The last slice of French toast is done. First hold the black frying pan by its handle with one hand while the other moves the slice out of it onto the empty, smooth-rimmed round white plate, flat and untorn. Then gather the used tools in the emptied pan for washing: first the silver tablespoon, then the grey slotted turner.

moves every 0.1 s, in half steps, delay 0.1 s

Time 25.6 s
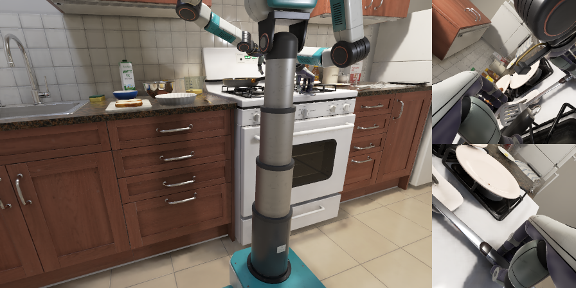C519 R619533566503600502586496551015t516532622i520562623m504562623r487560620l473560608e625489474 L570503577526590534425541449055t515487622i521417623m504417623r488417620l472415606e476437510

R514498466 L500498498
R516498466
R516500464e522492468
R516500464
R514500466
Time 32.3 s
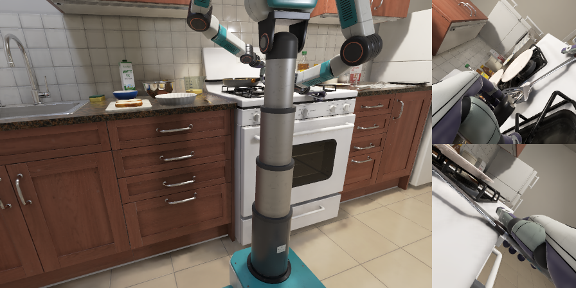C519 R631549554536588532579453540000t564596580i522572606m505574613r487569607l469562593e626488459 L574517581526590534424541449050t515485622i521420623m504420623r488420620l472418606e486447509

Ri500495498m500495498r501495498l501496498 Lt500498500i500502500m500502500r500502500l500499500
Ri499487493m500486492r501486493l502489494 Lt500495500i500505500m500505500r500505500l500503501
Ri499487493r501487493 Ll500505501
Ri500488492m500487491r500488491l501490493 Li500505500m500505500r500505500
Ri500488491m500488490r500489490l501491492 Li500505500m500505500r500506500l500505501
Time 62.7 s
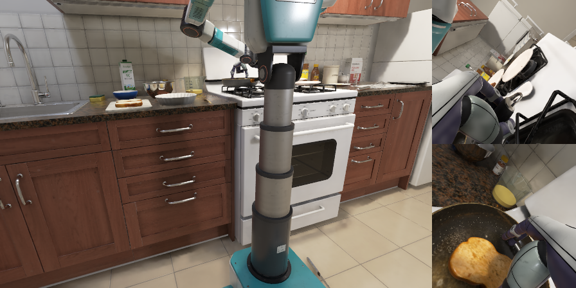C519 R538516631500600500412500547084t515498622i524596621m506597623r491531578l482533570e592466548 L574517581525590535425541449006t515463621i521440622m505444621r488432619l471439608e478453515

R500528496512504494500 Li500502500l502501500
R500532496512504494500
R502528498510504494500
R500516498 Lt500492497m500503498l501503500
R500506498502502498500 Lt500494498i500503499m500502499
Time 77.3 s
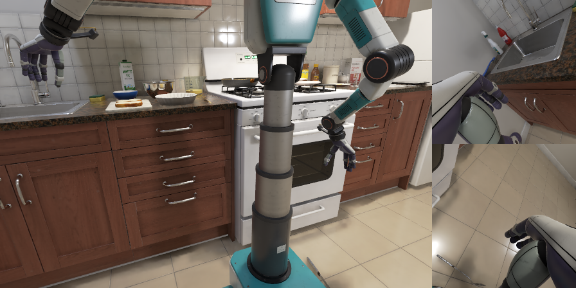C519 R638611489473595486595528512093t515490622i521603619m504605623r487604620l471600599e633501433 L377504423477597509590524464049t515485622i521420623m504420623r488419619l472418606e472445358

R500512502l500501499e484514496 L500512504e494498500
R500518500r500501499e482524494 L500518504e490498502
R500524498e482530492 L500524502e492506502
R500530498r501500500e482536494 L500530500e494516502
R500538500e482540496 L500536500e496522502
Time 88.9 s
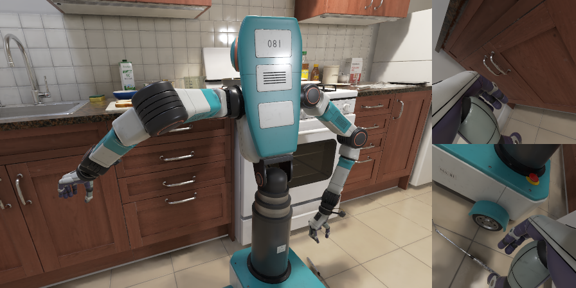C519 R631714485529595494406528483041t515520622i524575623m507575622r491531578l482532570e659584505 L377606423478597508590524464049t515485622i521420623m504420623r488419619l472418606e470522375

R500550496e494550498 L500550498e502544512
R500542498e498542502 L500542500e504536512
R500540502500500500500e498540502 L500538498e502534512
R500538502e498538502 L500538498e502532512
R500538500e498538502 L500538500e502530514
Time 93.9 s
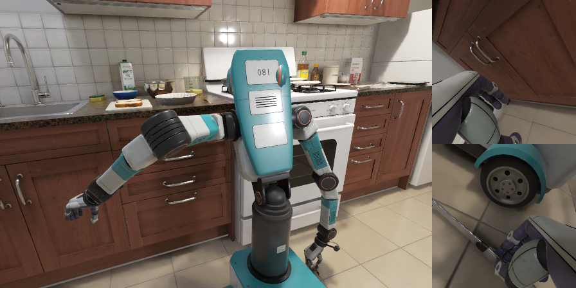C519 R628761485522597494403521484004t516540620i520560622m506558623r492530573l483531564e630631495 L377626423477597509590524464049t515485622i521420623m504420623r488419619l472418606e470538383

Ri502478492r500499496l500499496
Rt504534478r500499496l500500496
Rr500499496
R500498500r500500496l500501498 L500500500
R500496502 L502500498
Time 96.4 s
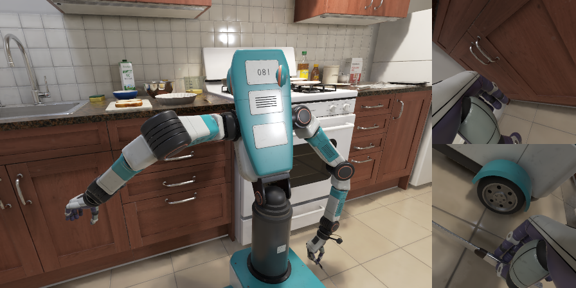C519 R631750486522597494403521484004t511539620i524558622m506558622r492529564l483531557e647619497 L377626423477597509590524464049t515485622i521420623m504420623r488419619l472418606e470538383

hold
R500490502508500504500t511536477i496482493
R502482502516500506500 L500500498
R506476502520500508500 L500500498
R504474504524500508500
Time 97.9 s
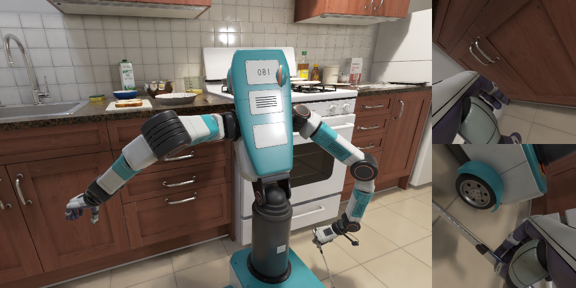C519 R634727493498589545401504488005t514539621i523559622m506557622r492529564l483531557e655603468 L377626423477597509590524464049t515485622i521420623m504420623r488419619l472418606e470538383

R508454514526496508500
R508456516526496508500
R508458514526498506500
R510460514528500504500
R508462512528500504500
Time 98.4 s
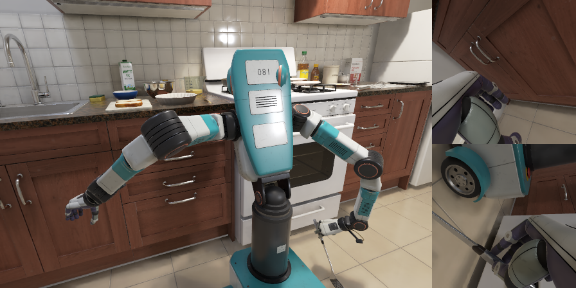C519 R636715497491576565401500486004t517537621i530556621m506557622r492529564l483531557e655598462 L377626423477597509590524464049t515485622i521420623m504420623r488419619l472418606e470538383

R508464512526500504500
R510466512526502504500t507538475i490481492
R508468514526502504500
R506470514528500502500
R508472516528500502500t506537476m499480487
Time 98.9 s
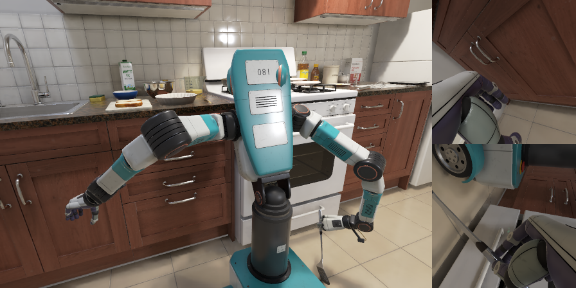C519 R638705502488557581401500486004t519538621i522559622m506554621r492529564l483531557e652597456 L377626423477597509590524464049t515485622i521420623m504420623r488419619l472418606e470538383

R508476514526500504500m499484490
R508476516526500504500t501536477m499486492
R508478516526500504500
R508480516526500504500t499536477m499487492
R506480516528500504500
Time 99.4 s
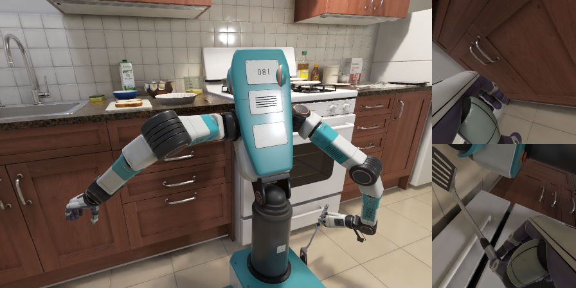C519 R640697506486534593401500486002t522539621i521560622m506552620r492529564l483531557e649602456 L377626423477597509590524464049t515485622i521420623m504420623r488419619l472418606e470538383

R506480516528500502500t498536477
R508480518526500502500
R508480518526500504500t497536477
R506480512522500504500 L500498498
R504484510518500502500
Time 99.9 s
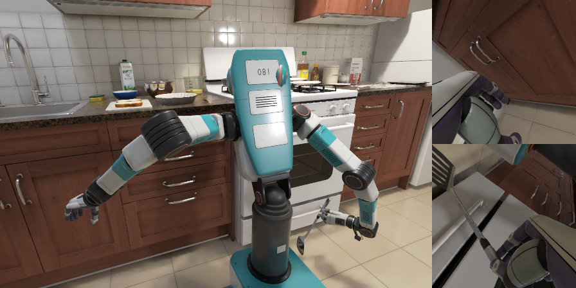C519 R642691511485510598401500485003t521539621i521560622m506553620r492529564l483531557e645609459 L378626422477597509590524464049t515485622i521420623m504420623r488419619l472418606e470538383

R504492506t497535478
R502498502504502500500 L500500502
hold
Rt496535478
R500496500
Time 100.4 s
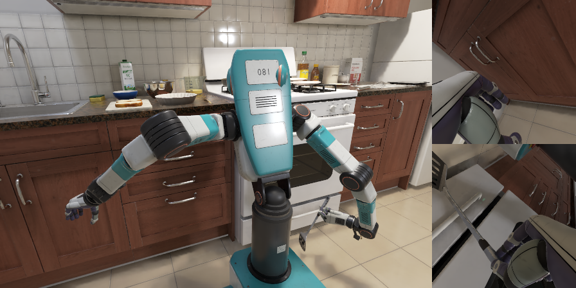C519 R642689512486503599401501486003t520539621i521560622m506554621r492529564l483531557e644611461 L377626423477597509590524464049t515485622i521420623m504420623r488419619l472418606e469538383

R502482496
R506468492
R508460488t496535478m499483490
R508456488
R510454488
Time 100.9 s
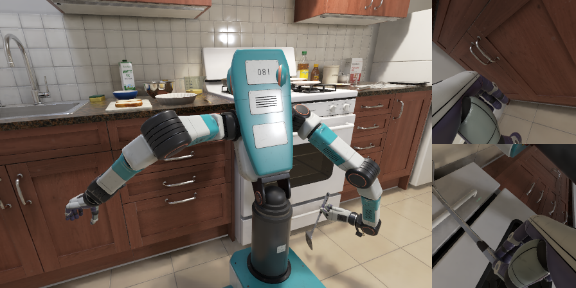C519 R644681510486504599401501486004t517539621i521559622m506556621r492529564l483531557e648602455 L377626423477597509590524464049t515485622i521420623m504420623r488419619l472418606e470538383

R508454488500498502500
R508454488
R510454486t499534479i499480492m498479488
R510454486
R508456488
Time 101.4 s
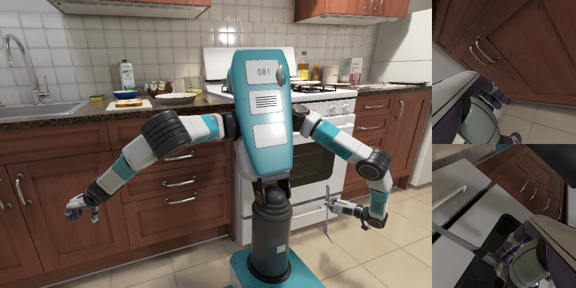C519 R646670507486504599401500486004t512539621i521557622m507559623r492529564l483531557e651593450 L377626423477597509590524464049t515485622i521420623m504420623r488419619l472418606e470538383

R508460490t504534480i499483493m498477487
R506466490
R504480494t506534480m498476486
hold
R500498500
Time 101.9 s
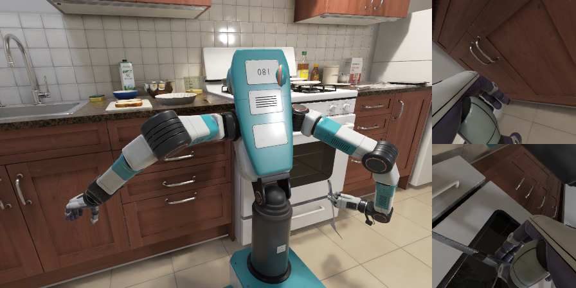C519 R648662505485504599401500485004t510539621i521556621m506559623r492529564l483531557e653584446 L377626423477597509590524464049t515485622i521420623m504420623r488419619l472418606e470538383

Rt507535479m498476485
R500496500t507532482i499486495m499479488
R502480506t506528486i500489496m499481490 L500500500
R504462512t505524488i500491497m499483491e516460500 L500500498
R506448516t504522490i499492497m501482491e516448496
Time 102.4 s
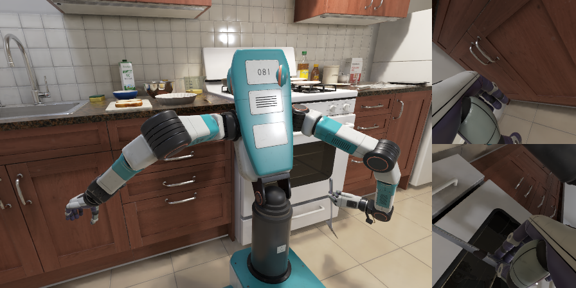C519 R648658506485504599401500485005t511538621i523557622m505559623r492529564l483531557e654579445 L377626423477597509590524464049t515485622i521420623m504420623r488419619l472418606e470538383

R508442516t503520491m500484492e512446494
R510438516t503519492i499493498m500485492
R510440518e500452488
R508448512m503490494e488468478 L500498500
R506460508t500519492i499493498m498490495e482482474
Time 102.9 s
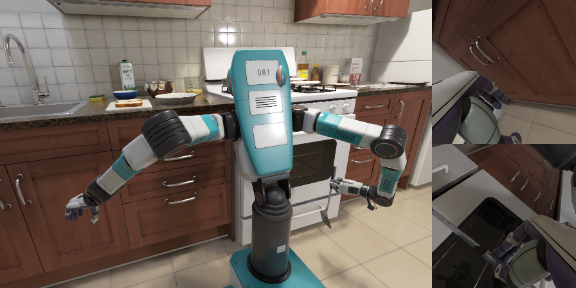C519 R650643511485504599401500485005t514537622i523557622m508557622r492529564l483531557e656568444 L377626423477597509590524464049t515485622i521420623m504420623r488419619l472418606e470538383

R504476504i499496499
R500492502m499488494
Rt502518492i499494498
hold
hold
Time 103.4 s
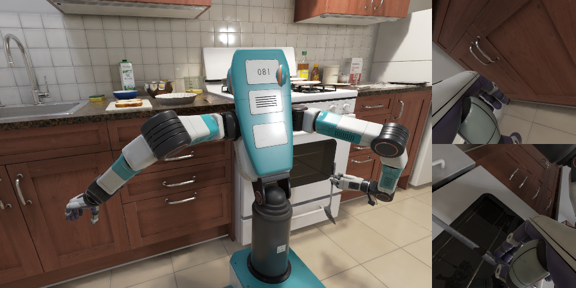C519 R651639512485504599401500485006t513537621i523558622m507558622r492529564l483531557e654565441 L377626423477597509590524464049t515485622i521420623m504420623r488419619l472418606e470538383

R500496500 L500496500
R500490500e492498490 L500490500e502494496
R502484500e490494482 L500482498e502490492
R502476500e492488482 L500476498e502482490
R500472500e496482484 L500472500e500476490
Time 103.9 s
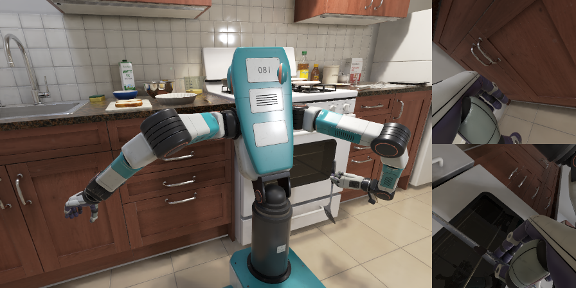C519 R651636512485504599401500485006t514537621i523558622m507558622r492529564l483531557e653564438 L377623423477597509590524464049t515485622i521420623m504420623r488419619l472418606e470535382

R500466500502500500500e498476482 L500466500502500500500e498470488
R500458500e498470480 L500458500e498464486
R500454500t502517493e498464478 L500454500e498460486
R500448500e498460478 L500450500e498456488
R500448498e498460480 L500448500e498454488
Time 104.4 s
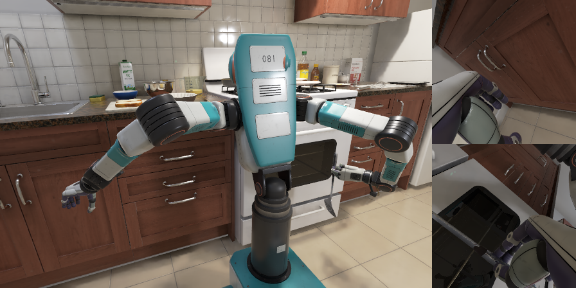C519 R651626512485503599401500485006t514537622i523558622m507558622r492529564l483531557e652558434 L377612423477597510590525464049t515485622i521420623m504420623r488419619l472418606e470528379

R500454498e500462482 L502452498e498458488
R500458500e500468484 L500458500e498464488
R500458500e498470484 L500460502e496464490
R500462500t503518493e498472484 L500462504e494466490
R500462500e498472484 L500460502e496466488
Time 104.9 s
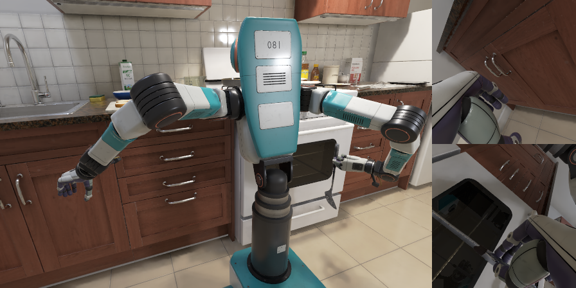C519 R651612512485503599401500485006t514537622i523558622m507558622r492529564l483531557e652546428 L377599423477597510590525464049t515485622i521420623m504420623r488419619l472418606e469514375

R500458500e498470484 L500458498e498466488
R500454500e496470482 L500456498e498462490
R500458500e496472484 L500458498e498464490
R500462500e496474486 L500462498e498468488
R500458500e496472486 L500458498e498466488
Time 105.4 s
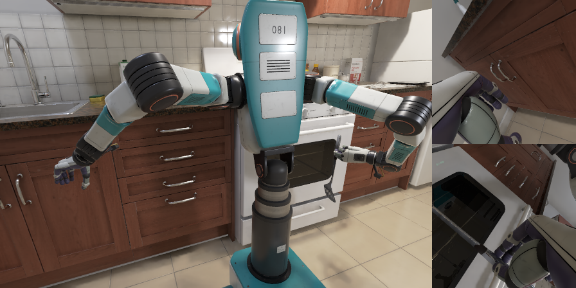C519 R651601512485503599401500485006t515537622i524558622m507557622r492529564l483531557e651539424 L377588423477597510590525464049t515485622i521420623m504420623r488419619l472418606e469505372

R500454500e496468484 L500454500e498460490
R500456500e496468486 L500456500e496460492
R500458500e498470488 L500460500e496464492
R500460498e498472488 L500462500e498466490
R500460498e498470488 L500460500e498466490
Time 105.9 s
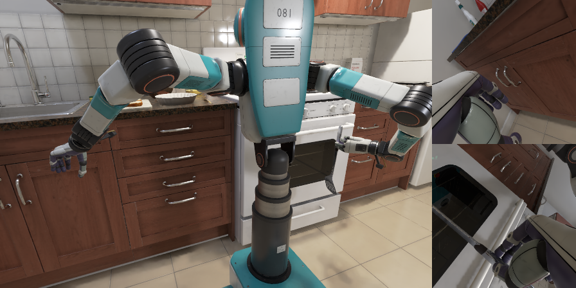C519 R651591512485503599401500485006t515537622i524558622m507557622r492529564l483531557e651532421 L377577423477597510590525464049t515485622i521420623m504420623r488419619l472418606e468496370

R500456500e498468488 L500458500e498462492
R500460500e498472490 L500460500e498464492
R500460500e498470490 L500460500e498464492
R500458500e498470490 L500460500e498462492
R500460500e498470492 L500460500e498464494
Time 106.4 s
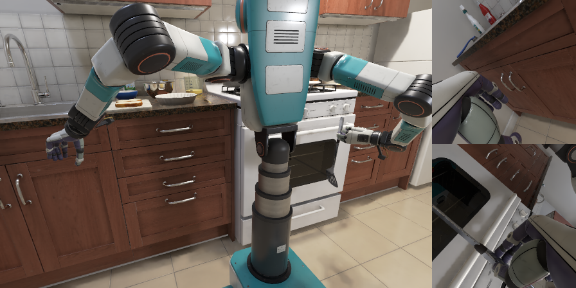C519 R651580511486503599401500486006t515537622i524558622m507557622r492529564l483531557e650524418 L377566423477597510590525464049t515485622i521420623m504420623r488419619l472418606e467487367

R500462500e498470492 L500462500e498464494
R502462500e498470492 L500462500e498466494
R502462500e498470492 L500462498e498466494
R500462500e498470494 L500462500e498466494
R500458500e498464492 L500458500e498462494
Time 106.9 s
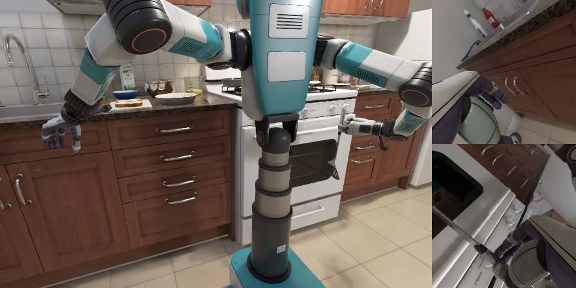C519 R651569512485503599401500485006t515537622i524558622m507557622r492529564l483531557e650516416 L377556423477597510590525464049t515485622i521420623m504420623r488419619l472418606e467477366

R500456500e498464492 L500456500e498460494
R500458500e498464492 L500458500e498462494
R500458500e498464494 L500458500e498462496
R500458500t503518492m498489495e500462494 L500458500e498460496
R500458500e500464494 L500458500e498460496
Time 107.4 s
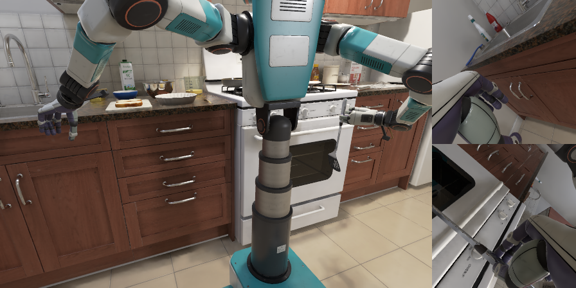C519 R651557512486503599401500486006t515537622i524558622m507557622r492529564l483531557e650504414 L377543423477597510590525464049t515485622i521420623m504420623r488419619l472418606e466464364

R500460500e498466494 L500460500498500500500e498462496
R500458498e498464494 L500458500e498460496
R500458498500500500500e498462494 L502458498e498460496
R500458498e498462496 L502460498e498460496
R500462502e500466498 L500464500e496464496
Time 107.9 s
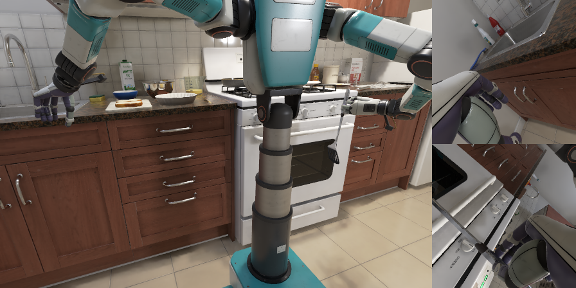C519 R651547511486503599401500486006t516537622i524559622m506557622r492529564l483531557e650496412 L377533423477597509590524464049t515485622i521420623m504420623r488419619l472418606e466455363

R500470504e500470500 L498470500e496470498
R500476502e498478500 L500476498e498476498
R500482500e496484498 L500482500e502482500
R500488498e496490496 L500488500
Re496496496
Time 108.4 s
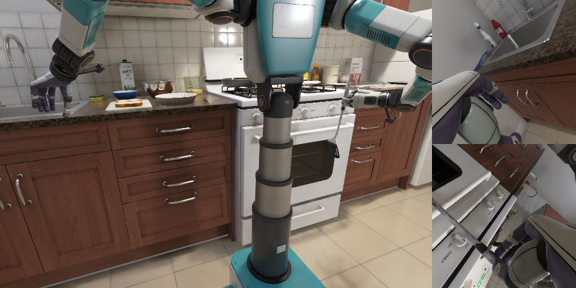C519 R651540512485503599401500485006t516537622i524559622m506557622r492529564l483531557e649490412 L377527423477597509590524464049t515485622i521420623m504420623r488419619l472418606e465448362

L500496500
Rt501518492i498492498m500491496
hold
hold
R498470504500496500500e492500494
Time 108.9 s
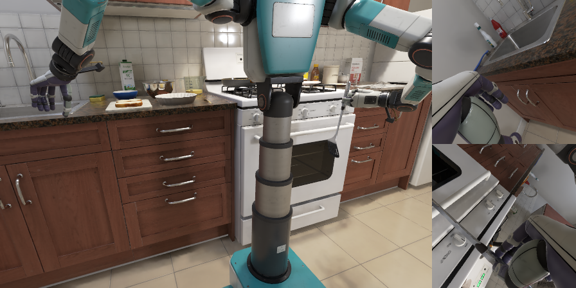C519 R651540511485503599401500485006t515537622i523559622m506557622r492529564l483531557e649489412 L377526423477597509590524464049t515485622i521420623m504420623r488419619l472418606e465447362

R496442510500492500500e484504490
R494426512500488498500e480512492
R494418514502486498500e480520496
R494414514502486500500e484526504
R494414514502486500500e486534512
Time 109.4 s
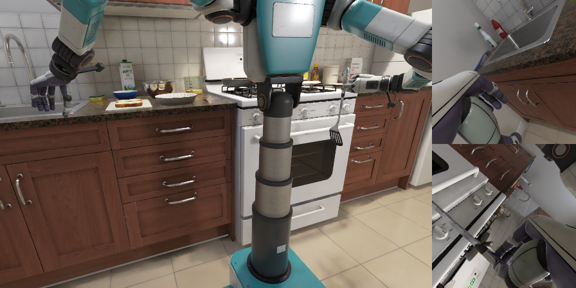C519 R649520515475503597403501475006t515537622i523559622m507557622r492529564l483531557e644493411 L377526423477597509590524464049t515485622i521420623m504420623r488419619l472418606e465447363

R494414514504486500500e490540520
R494414514504486500500e496542530
R492414516504484498500e510534536
R492416514504482498500e520532544
R488416516504480500500e526534556
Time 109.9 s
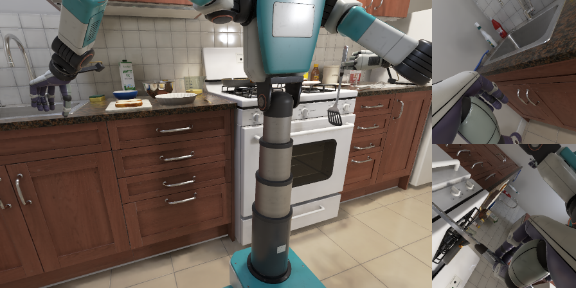C519 R646499518462501593407503462006t515537622i523558622m507557622r492529564l483531557e644501416 L377526422477597509590524464049t515485622i521420623m504420623r488419619l472418606e465447362

R486418518504478498500e540514554
R482422518504474498500e556488548
R480426516504472498500
R478434518506470496500
R476442518506470496500
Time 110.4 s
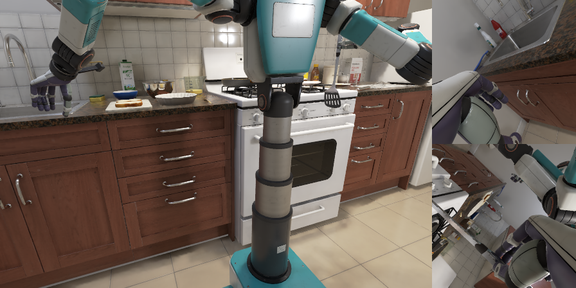C519 R640477522439500579421508439006t515537622i523559622m507557622r492529564l483531557e659500433 L377526423477597509590524464049t515485622i521420623m504420623r488419619l472418606e465447363

R476448518504472498500 L500500496
R476448516504472498500
R476448516506470496500
R476448518506470496500 L500498502
R476452520506472496500
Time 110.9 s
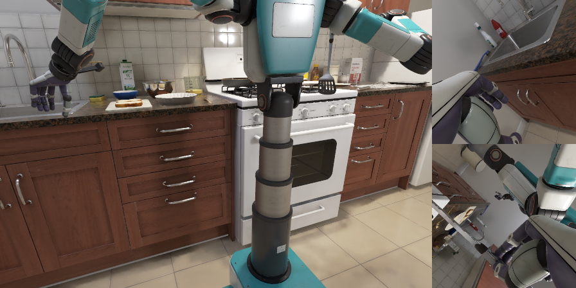C519 R633464526421500562439513422006t515537622i523559622m507557622r492529564l483531557e669494446 L377526423477597509590524464049t515485622i521420623m504420623r488419619l472418606e465447362

R474458524506472496500
R470464528508472496500
R468472534510474496500m499490495
R466480542512476496500 L500500500
R464488546516476496500
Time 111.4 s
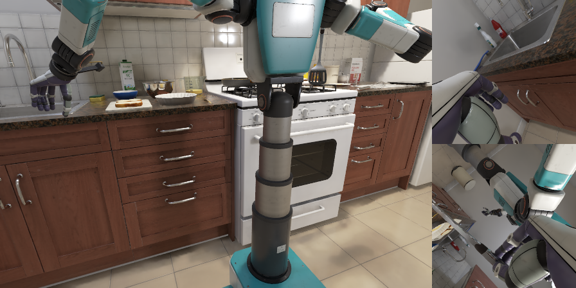C519 R625454533408500539462521410006t515537622i523559622m506557622r492529564l483531557e678486466 L377526423477597509590524464049t515485622i521420623m504420623r488419619l472418606e465447362

R462496552518476496500e513454574
R460504556518476496500e509450574
R458510558518478496500e505446574
R460512560520480498500e501438572
R460512560520480498500e495434574
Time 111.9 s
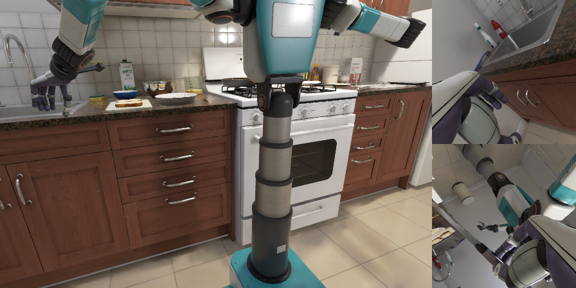C519 R614455547401498517483537409006t515537622i523559622m506557622r492529564l483531557e681473487 L377526423477597509590524464049t515485622i521420623m504420623r488419619l472418606e465447363

R458512562520480496500
R458512562518480496500 L500500500
R460512556518482496500
R468510546516486496500
R476506534512488498500
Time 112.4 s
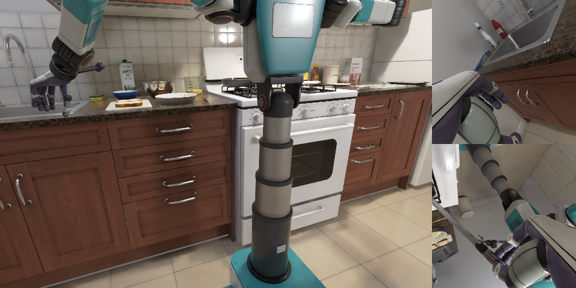C519 R602459563400500496503554416006t515537622i523559622m506557622r492529564l483531557e675450510 L377526423477597509590524464049t515485622i521420623m504420623r488419619l472418606e465447362

R488502518
R498500504
hold
hold
R508514496510496500500
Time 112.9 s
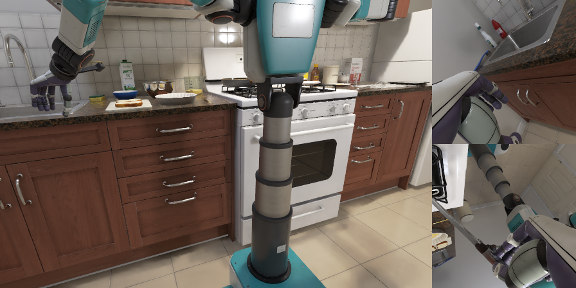C519 R600459565400500493505556417006t515537622i523559622m506557622r492529564l483531557e673447513 L377526423477597509590524464049t515485622i521420623m504420623r488419619l472418606e465447362

R516530494518492500500t500518492
R522540492520490500500
R522542492522488500500
R522544492524488500500
R522546490524490502500
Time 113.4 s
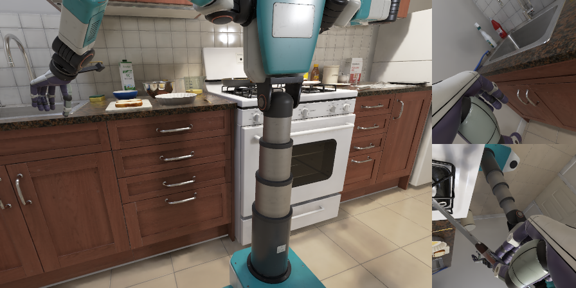C519 R605470563401502484512571430006t515537622i523559622m506557622r492529564l483531557e675450511 L377526423477597509590524464049t515485622i521420623m504420623r488419619l472418606e465447362

R522548486524490502500
R522550484524490502500
R520550482522490504500
R522552480522490504500
R522554478524490504500
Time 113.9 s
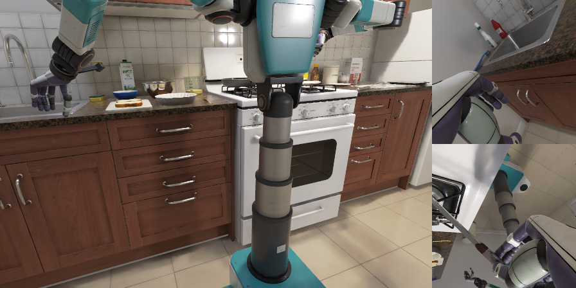C519 R611482559403502476515583446006t515537622i523559622m506557622r492529564l483531557e677455506 L377526423477597509590524464049t515485622i521420623m504420623r488419619l472418606e465447363

R522554478524490506500e510524470 L500500498
R522554480524492506500e508522472
R520554482524492506500e508522470 L500500502
R520554482524492506500 L500498502
R522552484524492506500 L500498500
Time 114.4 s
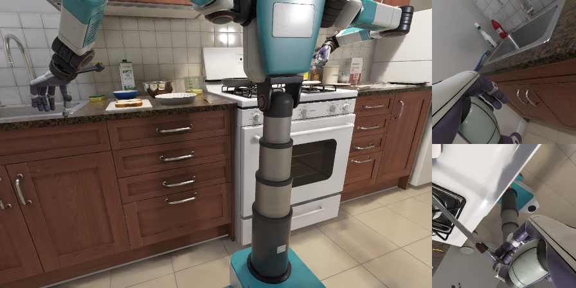C519 R617497554405502468513594468006t515537622i523559622m506557622r492529564l483531557e680462498 L377526423477597509590524464049t515485622i521420623m504420623r488419619l472418606e465447362

R520552488524494506500e502536472
R518552490522494508500e500538474
R516550490522492508500
R516550490522492508500
R514542492520494506500
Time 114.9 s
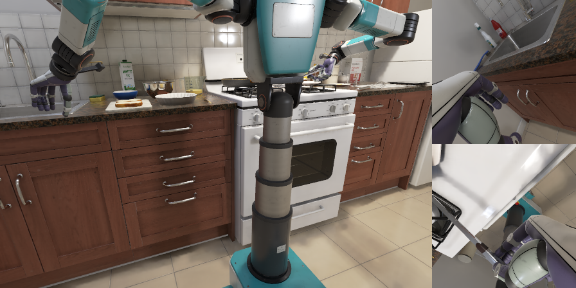C519 R622512550408503462507599489006t515537622i522559622m506557622r492529564l483531557e680470491 L377526423477597509590524464049t515485622i521420623m504420623r488419619l472418606e465447363

R510530496516498504500
R506516498510498502500
hold
hold
hold
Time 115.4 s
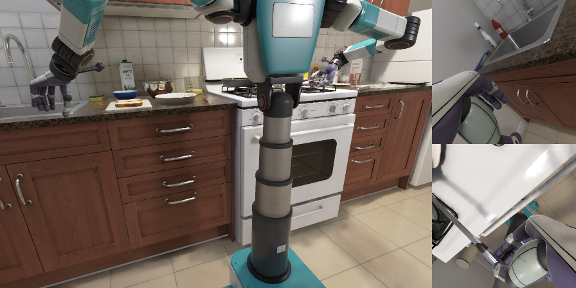C519 R624518550409504460504600499006t515537622i522559622m506557622r492529564l483531557e680474489 L377526423477597509590524464049t515485622i521420623m504420623r488419619l472418606e465447362

hold
R500518498506502502500
R500536498512502504500
R502544498514500506500
R502544496516500506500t499518492i500492498m499491496
